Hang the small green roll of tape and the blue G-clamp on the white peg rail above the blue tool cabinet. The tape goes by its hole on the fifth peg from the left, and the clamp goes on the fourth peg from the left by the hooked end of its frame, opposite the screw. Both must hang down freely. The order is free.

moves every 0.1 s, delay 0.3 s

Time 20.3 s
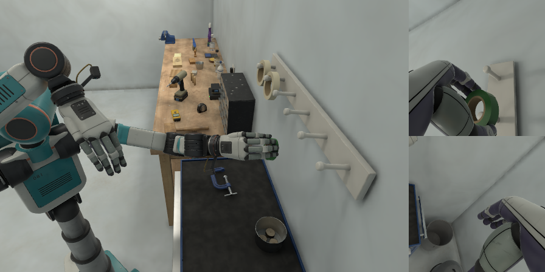C537 R445599364500600500576500434093t515490622i521603619m504605623r487605619l472601598e366590340 L550615393599503515486557581054t516488623i521420623m504418623r487425619l473423607e471673467

L513491501
L507496500
hold
hold
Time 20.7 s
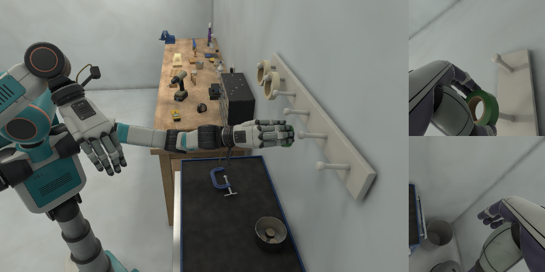C537 R445599364500600500576500434093t515490622i521603619m504605623r487605619l472601598e366590340 L557610394599500515488557581054t516488623i521420623m504418623r487425619l473423607e472669464

hold
hold
L505500501
L511501502
L516502502
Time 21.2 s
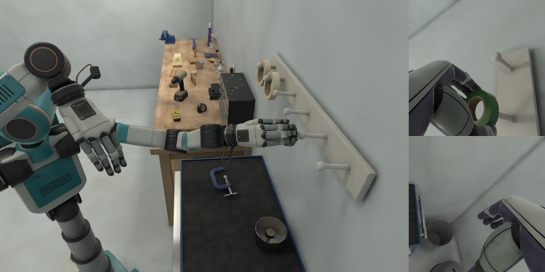C537 R445599364500600500576500434093t515490622i521603619m504605623r487605619l472601598e366590340 L558610393599500515488557581054t516488623i521420623m504418623r487425619l473423607e472668464

L519502502
L520502502t497485497i499509500
L520502501
L518502501
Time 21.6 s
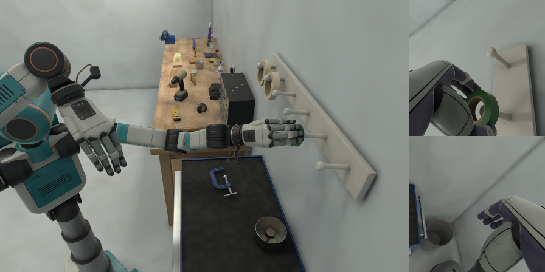C537 R445599364500600500576500434093t515490622i521603619m504605623r487605619l472601598e366590340 L565611394599500515488557581054t516488623i521420623m504418623r487425619l473423607e473667462

L516503502
L513503502
L510504501
L507506500
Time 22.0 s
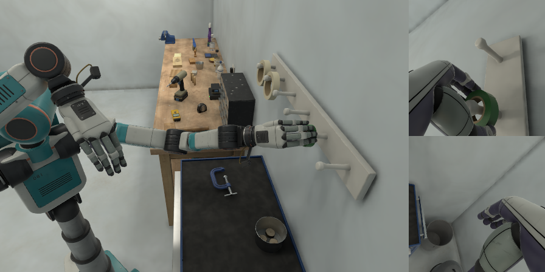C537 R445599364500600500576500434093t515490622i521603619m504605623r487605619l472601598e366590340 L574612395599500515488557581054t515488623i521420623m504418623r487424619l473423607e473665459

L504505500
L502503501
hold
Lt500485497
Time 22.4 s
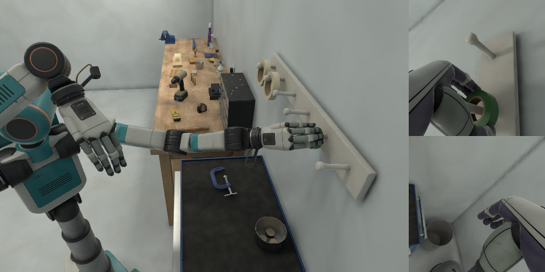C537 R445599364500600500576500434093t515490622i521603619m504605623r487605619l472601598e366590340 L577614395599500515488557581054t515488623i521420623m504418623r487424619l473423607e473665457

hold
hold
hold
Lt499492499i499505500m500504499r501502500
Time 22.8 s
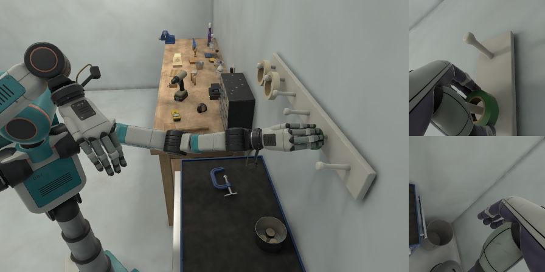C537 R445599364500600500576500434093t515490622i521603619m504605623r487605619l472601598e366590340 L577615395599500515488557581054t515488623i521420623m504418623r487424619l473423607e473665457

Lt499500500i500501500m500499500r500499500
Lt500501500i500499500l500499500
Lr500499500
Lt500501500i500499500m500499500r500499500l500498500
Li500499500r500498500l500498500
Lt500505499i500495500m500495500r500495500l500495499
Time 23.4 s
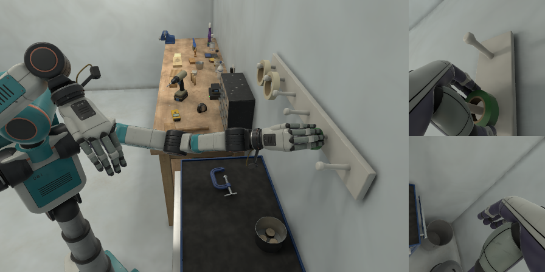C537 R445599364500600500576500434093t515490622i521603619m504605623r487605619l472601598e366590340 L577615395599500515488557581058t515490623i521419623m504417623r487423620l472423607e473665457

Lt500509499i500490499m500492500r500488500l500491498
Lt500506499r500487500l500491498
Lt500502499i500495499m500496499l500491497
Lt500499500i500499500
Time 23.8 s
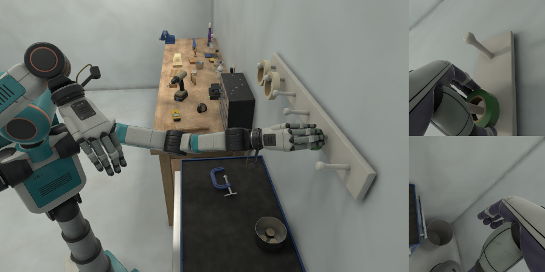C537 R445599364500600500576500434093t515490622i521603619m504605623r487605619l472601598e366590340 L577615395599500515488557581067t515495622i521414623m504412623r487418620l472418606e473665457

Lt500499500
hold
hold
hold
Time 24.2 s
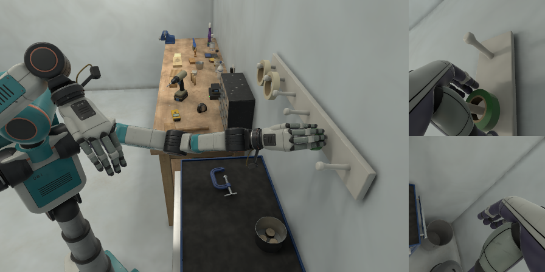C537 R445599364500600500576500434093t515490622i521603619m504605623r487605619l472601598e366590340 L577615395599500515488557581073t515497622i521409622m504408622r487408620l472409603e473665457

L493499500t500504500i500496499m500496500r500496500l500496499
L485499499t500507500i500493498m500493500r500493500l500494497
L477499499t500510500i500491497m500490500r501493500l499492496
L471500500t500510500i500491497m500490500r501492500l499493496
L466504503499499501500
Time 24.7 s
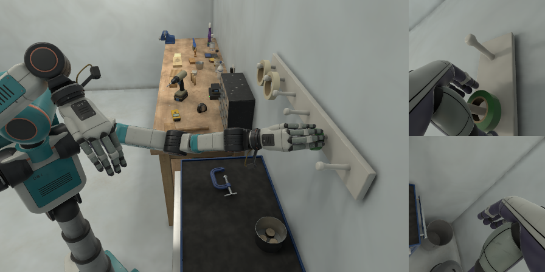C537 R445599364500600500576500434093t515490622i521603619m504605623r487605619l472601598e366590340 L573615395599500515488557581082t515501622i521404621m504404623r487404620l472405602e473666458

L463510508498498502500t500504500
L465518517496496505500r500497500e493517525
L470524526494494509500e492517527
L476527530492493512500e491517522
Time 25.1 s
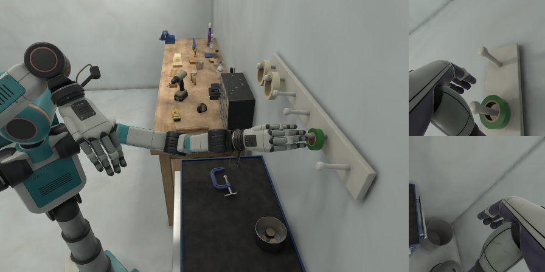C537 R445599364500600501576500435093t515490622i521603619m504605623r487605619l472601598e366590340 L558618397599503517485559580093t515510622i521397619m504395623r488397620l471399599e471674466

L480529529490492513500e491516517
L483528529490492513500
L484530530490492513500
L486530531490491514500
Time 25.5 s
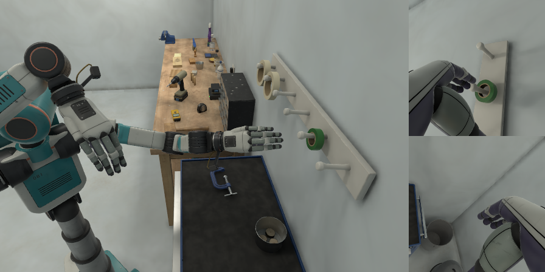C537 R445599364500600500576500434093t515490622i521603619m504605623r487605619l472601598e366590339 L547631410594523525467564569093t515510622i521397619m504395623r488395620l471399599e467681476

L487531531490491514500
L488531531491491513500
L489531531491491513500
L489532531490492514500
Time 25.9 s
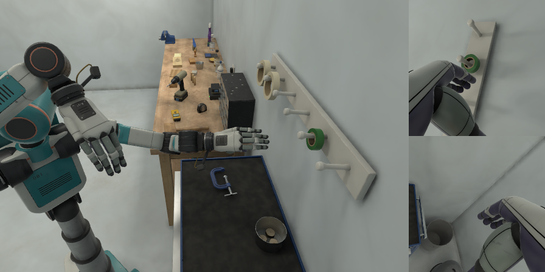C537 R445599364500600501576500434093t515490622i521603619m504605623r487605619l472601598e366590339 L540645424584545530446565554093t515510622i521397619m504395623r488395620l471399599e462687483

L490533531490492514500
L491533531490491514500
L491533531490491514500
L492534530491491514500
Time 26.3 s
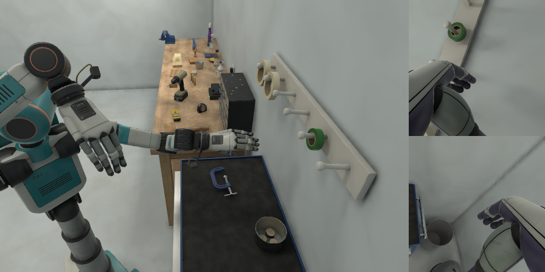C537 R445599364500600501576500435093t515490622i521603619m504605623r487605619l472601598e366590339 L535660437570565531429559537093t515510622i521397619m504395623r488395620l471399599e457692490

L493534530491492513500
L493534530490492513500
L493534529490492513500e484513508
L493535528491492513500
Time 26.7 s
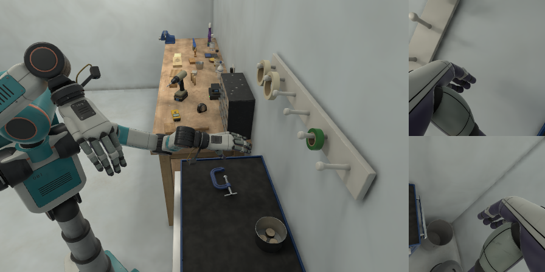C537 R445599364500600501576500435093t515490622i521603619m504605623r487605619l472601598e366590339 L531676450551581527414548519093t515510622i521397619m504395623r488395620l471399599e450699495

L494536528491491513500
L494537528491492514500
L495537527491492513500
L495538526491492513500
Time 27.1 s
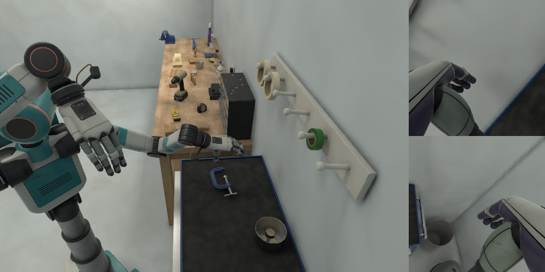C537 R445599364500600501576500435093t515490622i521603619m504605623r487605619l472601598e366590339 L527691461533592520406533503093t515510622i521397619m504395623r488395620l471399599e442706498

L495539525491492513500
L496540522491493512500
L497540520493494510500
L497537516496495506500
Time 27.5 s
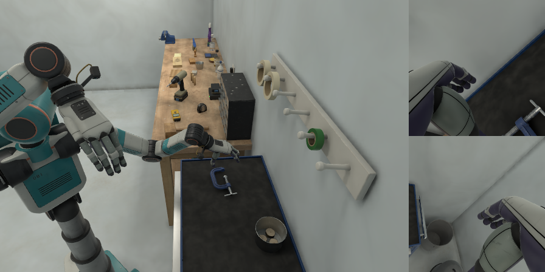C537 R445599364500600501576500435093t515490622i521603619m504605623r487605619l472601598e366590339 L524708473512599508402513489093t515510622i521397619m504395623r488395620l471399599e435711497

L498533510497497503500
L499526506499499502500
L499520503
L499511501
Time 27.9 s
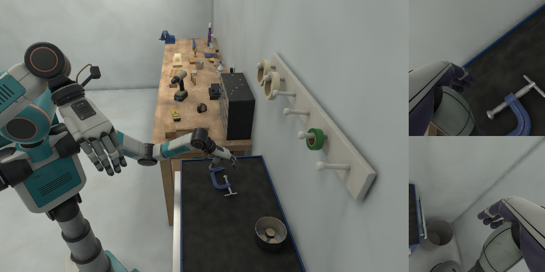C537 R445599364500600500576500434093t515490622i521603619m504605623r487605619l472601598e366590339 L523727479500600500402500481093t515510622i521397619m504395623r488395620l471399599e429716496

hold
hold
hold
L500507500
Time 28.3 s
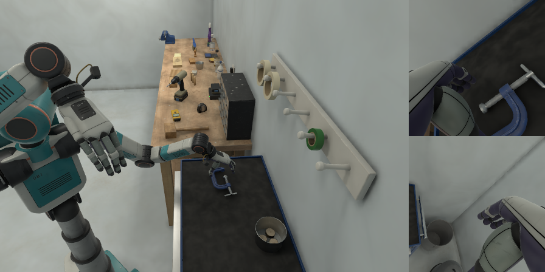C537 R445599364500600500576500434093t515490622i521603619m504605623r487605619l472601598e366590339 L523731480500600500402500481093t515510622i521397619m504395623r488395620l471399599e427718496

L500515501
L499518501
L499518500
L500517500
L500514500
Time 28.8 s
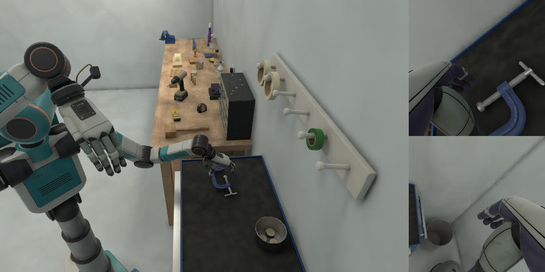C537 R445599364500600500576500434093t515490622i521603619m504605623r487605619l472601598e366590339 L523736480500600500402500481093t515510622i521397619m504395623r488395620l471399599e425719496

L500511501
L500508501
L499504500
hold
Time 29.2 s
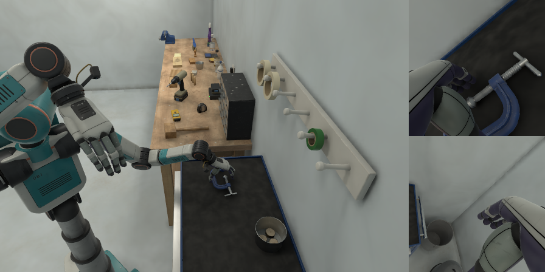C537 R445599364500600500576500434093t515490622i521603619m504605623r487605619l472601598e366590339 L523743480500600500402500481093t515510622i521397619m504395623r488395620l471399599e423720495

hold
Lt500498500i500501501m500503500r500501500l501501501
Lt500495500i500504502m500506500r500505500l501503502
Lt500495500
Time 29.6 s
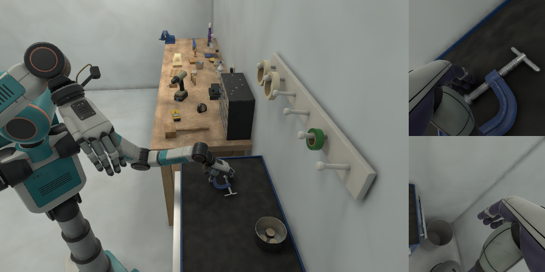C537 R445599364500600500576500434093t515490622i521603619m504605623r487605619l472601598e366590339 L523744480500600500402500481093t515510622i521397619m504395623r488395620l471399599e422721494

Lt500495500m500506500l500503502
Lt500500501i500504501m500506500r499504500l500503502
Lt500501500i500504501m500506500l500504502
Lt500501500i500504501m500506500r500504500l500504502
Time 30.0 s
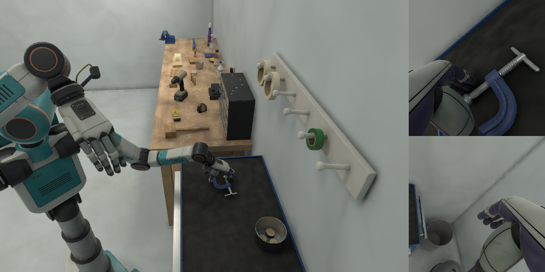C537 R445599364500600500576500434093t515490622i521603619m504605623r487605619l472601598e366590339 L522744480500600500402500481091t515506622i521401620m504401623r488400620l472402600e422721494

Li500501500m500506500r500503500l500504502
Li500501500m500506500r500503500l500504502
Li500502500m500505500r500503500l500504502
Li500505501m500505500r500503500l500504502
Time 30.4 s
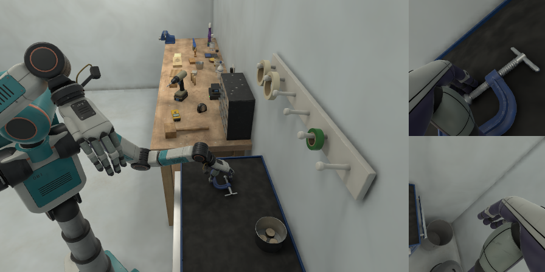C537 R445599364500600500576500434093t515490622i521603619m504605623r487605619l472601598e366590339 L523744480500600500402500481086t515508622i521405621m504408623r488404620l472407603e422721494

Li500508501m500505500r500503500l500504501
Li500510501m500505500r500503500l500504501
Li500511501m500505500r500503500l500503501
Li500510501m500500501r500503500l500499500
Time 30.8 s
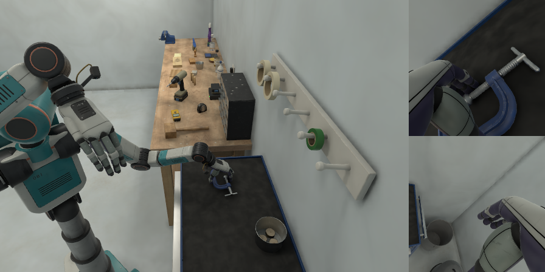C537 R445599364500600500576500434093t515490622i521603619m504605623r487605619l472601598e366590339 L523744480500600500402500481080t515508622i521411622m504414623r487408620l472413605e422721494

Li500508500r500503500l501500500
Lt500499500i500501500r500504500l500503501
Lt500487502i500505500m500504500r500506500l500507502
Lt500475502i500510500m500507499r500509500
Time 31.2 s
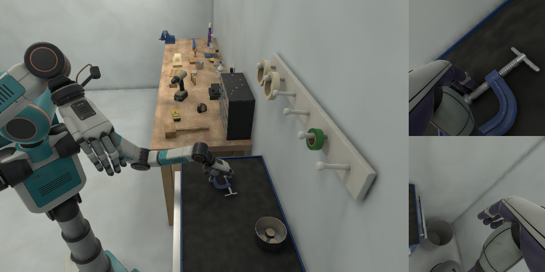C537 R445599364500600500576500434093t515490622i521603619m504605623r487605619l472601598e366590339 L523744480500600500402500481076t515508622i521420623m504415623r488411620l472413605e422721494

Lt501467500i499516498m500510498r500509500
hold
hold
Li500517499
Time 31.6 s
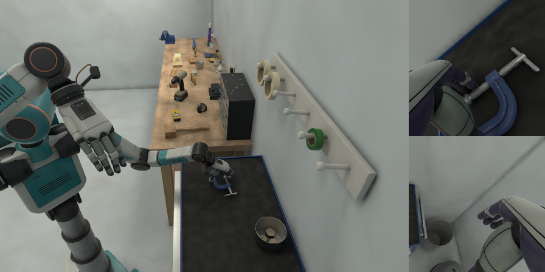C537 R445599364500600500576500434093t515490622i521603619m504605623r487605619l472601598e366590339 L522744480500600500402500481072t515504623i521420623m504416623r488421620l472420607e422721494

hold
Lt501471499
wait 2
L501493500
L501484500
